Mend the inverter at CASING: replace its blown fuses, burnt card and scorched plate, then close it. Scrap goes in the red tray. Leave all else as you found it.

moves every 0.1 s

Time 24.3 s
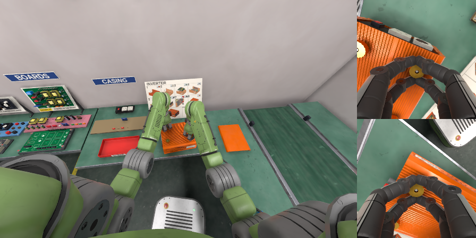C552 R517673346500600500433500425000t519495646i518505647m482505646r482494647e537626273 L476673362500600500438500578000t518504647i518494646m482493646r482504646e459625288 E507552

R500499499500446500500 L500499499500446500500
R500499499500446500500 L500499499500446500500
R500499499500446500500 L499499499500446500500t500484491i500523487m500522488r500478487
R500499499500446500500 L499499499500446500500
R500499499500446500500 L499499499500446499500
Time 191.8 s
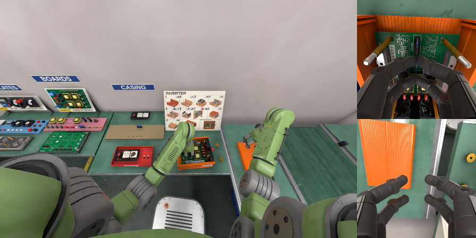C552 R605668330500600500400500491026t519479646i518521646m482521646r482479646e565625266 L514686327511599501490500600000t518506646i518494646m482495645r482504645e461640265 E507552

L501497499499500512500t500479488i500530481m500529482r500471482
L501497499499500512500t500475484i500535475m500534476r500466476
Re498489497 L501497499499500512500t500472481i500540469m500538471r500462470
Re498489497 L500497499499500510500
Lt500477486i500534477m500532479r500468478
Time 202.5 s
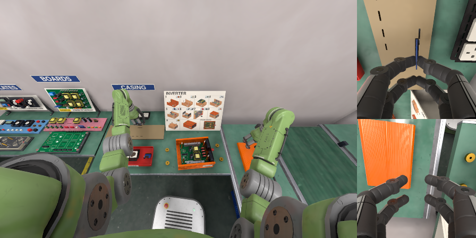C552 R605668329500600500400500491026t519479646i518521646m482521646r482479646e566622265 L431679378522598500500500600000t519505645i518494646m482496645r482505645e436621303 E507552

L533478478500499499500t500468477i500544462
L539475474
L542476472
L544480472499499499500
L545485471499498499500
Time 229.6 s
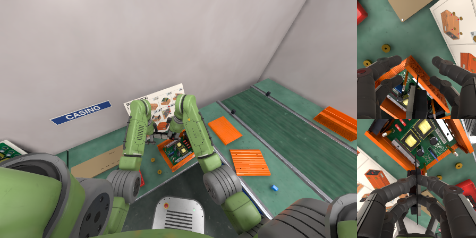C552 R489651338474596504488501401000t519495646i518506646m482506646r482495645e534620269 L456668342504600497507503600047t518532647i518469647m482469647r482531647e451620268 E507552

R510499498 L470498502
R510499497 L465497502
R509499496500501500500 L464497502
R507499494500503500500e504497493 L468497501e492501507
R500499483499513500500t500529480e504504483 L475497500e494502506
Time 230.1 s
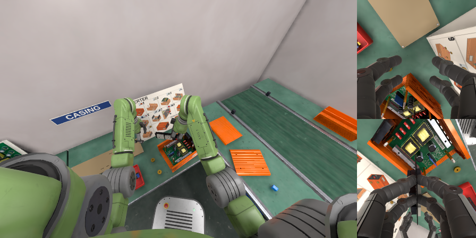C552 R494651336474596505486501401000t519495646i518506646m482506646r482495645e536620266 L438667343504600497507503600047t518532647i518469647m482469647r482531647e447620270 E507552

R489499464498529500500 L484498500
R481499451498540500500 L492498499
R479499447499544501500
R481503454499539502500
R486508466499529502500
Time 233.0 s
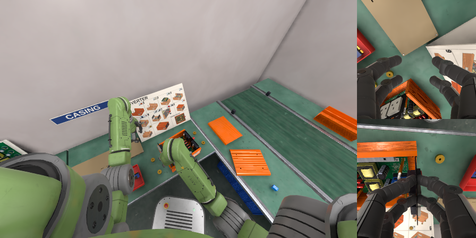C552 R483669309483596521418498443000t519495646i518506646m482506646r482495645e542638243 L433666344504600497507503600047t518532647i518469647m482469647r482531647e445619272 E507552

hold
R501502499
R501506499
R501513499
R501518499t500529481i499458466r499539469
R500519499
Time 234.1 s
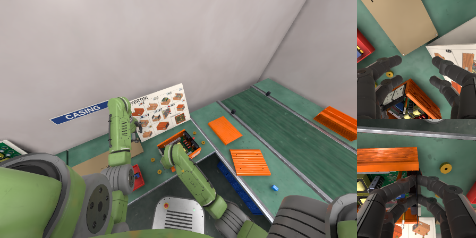C552 R483681309483596521418498443000t519495646i518506646m482506646r482495645e544642241 L433666344504600497507503600047t518532647i518469647m482469647r482531647e445619271 E507552

hold
Rt500522487i499466477m499466477r499531478 L505499497t500503500i500497500m500497500r500503500
Rt500508496i500487494m500487494r500512494 L511499496500501500500t500508500i500492500m500492500r500509500
Rt500499500i500501500m500501500r500499500 L521500494500502500500t500513500i500486500m500487500r500514500
R501497498t500499500 L530500491501502500500t500516500i500483500m500483500r500517500
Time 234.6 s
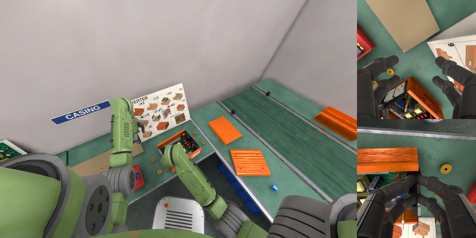C552 R483682309483596521418498443000t519493646i518506646m482507646r482493646e544642241 L438666343504600497508503600062t518539647i518462647m482462647r482539647e447619270 E507552

R502486497t500499500i500502500m500502500r500499500 L538500489501502500500t500515500i500484500m500484500r500516500
R504474496t500501499i500499499m500499499r500502499e500489500 L542500488500503500500r500510500e509509490
R509470497499503501500t500498499i500502499m500502499r500498499 L544500487500503500500e508510492
R516474500498509501500t500491500i500509500m500509500r500491500 L544501488500503500500
R527485505496516502500t500485501i500515501m500515501r500485501 L544502488500503500500
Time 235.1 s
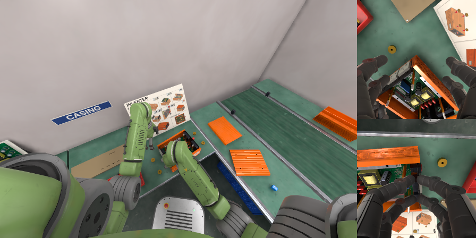C552 R487671308483596521415496448005t519489646i518510646m482510646r482490645e545639241 L460668337503600498513502599092t518554647i518446647m482446647r482554647e451625264 E507552

R537494509494522503500t500482501i500518501m500518501r500481501 L543501488500503500500
R546499511494524503500t500482500i500519500m500519500r500481500 L543500488500503499500
R550500512494525502500t500482500i500519500m500519500r500481500 L544500488500503499500
R555500512494525502500t500482500i500519500m500519500r500481500 L544500488500503499500
R559499511494525502500t500483500i500519500m500519500r500481500 L543500488501502500500
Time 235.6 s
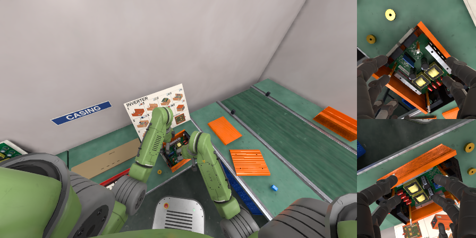C552 R512670314485597517401487490062t519460647i518538647m482538647r482462647e547638237 L484668331502600498519502598092t518554647i518446647m482446647r482554647e455627263 E507552

R565500509495525501500t500486500i500516500m500516500r500484500 L543501488501502500500
R569500506495525501500 L543501488500503499500
R574500502495525501500 L543501488500503499500
R578500498495525500500r500498500 L543500488500503499500
R580500492495525500500 L543500488500503500500
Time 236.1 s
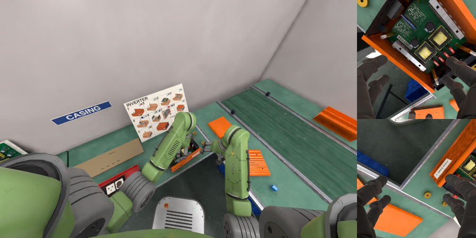C552 R550670316488598514409484537091t519446647i518554647m482554647r482447647e547637237 L508669324501600498524501597092t518554647i518446647m482446647r482554647e462628266 E507552

R580500487495526500500 L543500488500503500500
R578500481495526500500 L543500487501503499500
R575500476495525499500 L542501488501503499500
R570502472495525499500 L542501488500503499500
R564504471495525499500 L541502489500503499500
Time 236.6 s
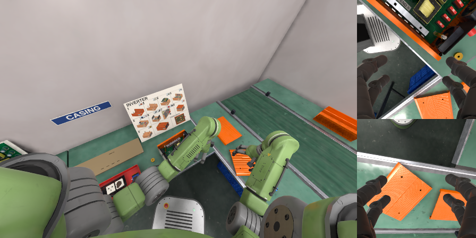C552 R591670306491599510437487577091t519446647i518554647m482554647r482446647e551633242 L531670318501600499529501596092t518554647i518446647m482446647r482554647e474628271 E507552

R554508472495526499500e513497507 L538506489500503499500
R546511474496526499500 L535510489500503500500
R538513476496525498500 L530514491501503500500
R533516477496525498500 L526516493501503499500
R530518478496526498500 L524519493
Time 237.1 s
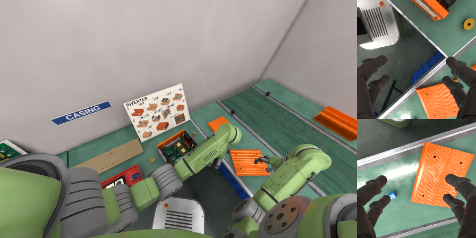C552 R615677292495600506480493598091t519446647i518554647m482554647r482446647e558635245 L550676313500600499535501594092t518554647i518446647m482446647r482554647e486628273 E507552

R528519480496526498500 L523522493500502499500
R526519481497525498500 L521523494501503499500
R524518482497524498500 L520521495501503499500
R521516484498522498500 L517518495
R517514487498519498500 L513514496500502499500
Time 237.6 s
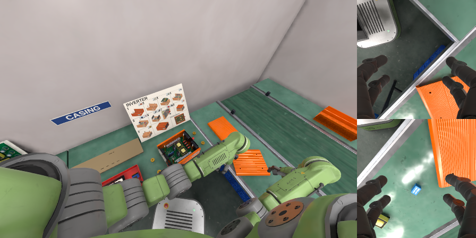C552 R630687282498600502526499597091t519446647i518554647m482554647r482446647e563640246 L562687310500600500539500592092t518554647i518446647m482446647r482554647e494629273 E507552

R512509490498514499500 L508509497
R506505494499509499500 L504505498
R502502497
L499500499
L499499499501500500500
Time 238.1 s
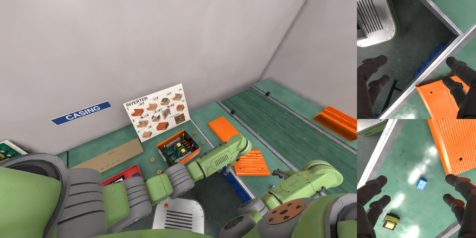C552 R634691279500600500540500592091t519446647i518554647m482554647r482446647e565642246 L565690309500600500540500592092t518554647i518446647m482446647r482554647e496629274 E507552

hold
hold
hold
hold
R498499499 L498499500
R497499500 L497499499
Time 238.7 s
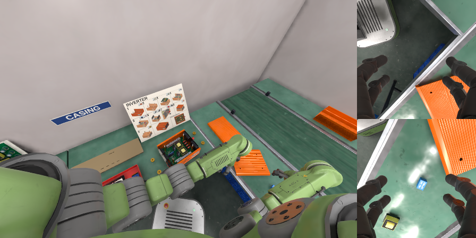C552 R633691279500600500540500592091t519446647i518554647m482554647r482446647e565642246 L565690309500600500540500592092t518554647i518446647m482446647r482554647e496629273 E507552

hold
L498500499
hold
R499499499
B499497503
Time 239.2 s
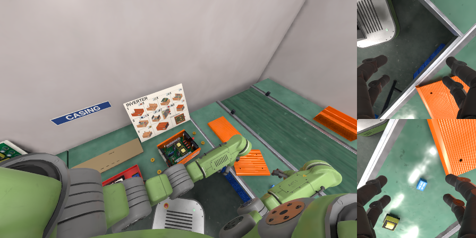C552 R633691279500600500540500592091t519446647i518554647m482554647r482446647e565642246 L564691309500600500540500592092t518554647i518446647m482446647r482554647e495629273 E507552

B498490510
B495480521
B492470531
B490461540
B490454547
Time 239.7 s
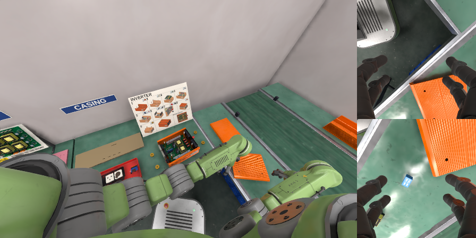C552 R634690279500600500540500592091t519446647i518554647m482554647r482446647e564642246 L565690309500600500540500592092t518554647i518446647m482446647r482554647e495629274 E507552

B489449552
B488447554
B488448554
B489451552
B490455548
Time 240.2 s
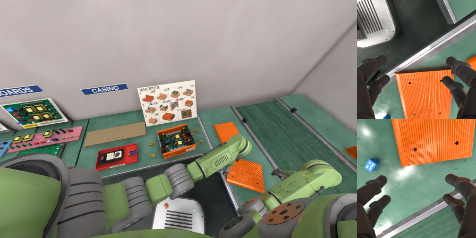C552 R633691280499600500540500592091t519446647i518554647m482554647r482446647e562642246 L564691309500600500540500592092t518554647i518446647m482446647r482554647e493629275 E507552

B491461540
L498499500 B493470531
B495480521
B498491510
hold
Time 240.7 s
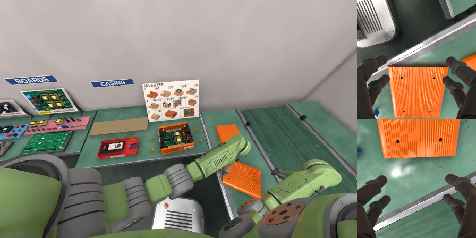C552 R632691280499600500540500592091t519446647i518554647m482554647r482446647e563642246 L563691310500600500540500592092t518554647i518446647m482446647r482554647e493629274 E507552

hold
hold
hold
hold
hold
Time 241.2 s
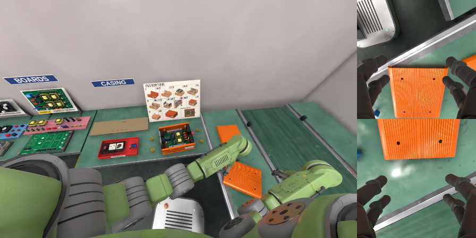C552 R633691279500600500540500592091t519446647i518554647m482554647r482446647e565642246 L565691309500600500540500592092t518554647i518446647m482446647r482554647e496629273 E507552

R499499499
hold
hold
R499504500 L499504500
R500511501 L500511500
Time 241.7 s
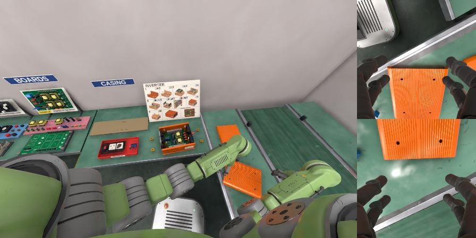C552 R633692279500600500540500592091t519446647i518554647m482554647r482446647e565642246 L565692309500600500540500592092t518554647i518446647m482446647r482554647e496629274 E507552

R500522502 L501522500500499500500
R499531504500499500500 L502531501
R499534504 L502535500
R498532504 L502533500
R496526502 L502527499
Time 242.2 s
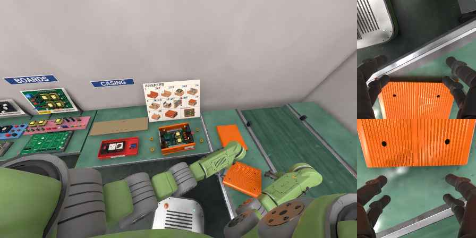C552 R633709282499600499539501592091t519446647i518554647m482554647r482446647e565646246 L566709310499600500539500592092t518554647i518446647m482446647r482554647e498630275 E507552

R495519501 L502518498
R494510501 L503509497
R493503501 L504503497
R493499501 L505500497
R493499502 L505499497
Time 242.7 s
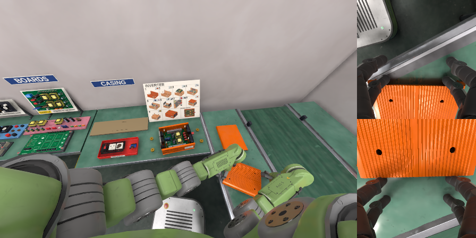C552 R630713283500600499539501592091t518446647i518554647m482554647r482446647e563647246 L568713309500600500539500592092t518554647i518446647m482446647r482554647e502628276 E507552

hold
R496499501 L502497498
R496495500t501499500 L502493498
R495490500i500501500 L502488498
R496485500 L502483498500500499500
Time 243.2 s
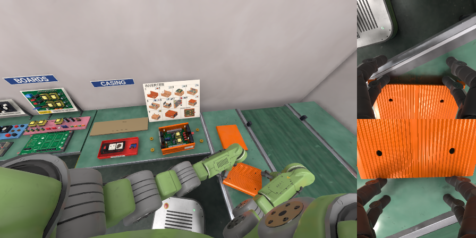C552 R630710283500600499539500592092t518446647i518554647m482554647r482446647e562647245 L568711308499600500539500592092t518554647i518446647m482446647r482554647e501628275 E507552

R496484500 L502481498r500501499
R495489500 L502487498
hold
R496499501t501499499i500501499 L502496498
hold
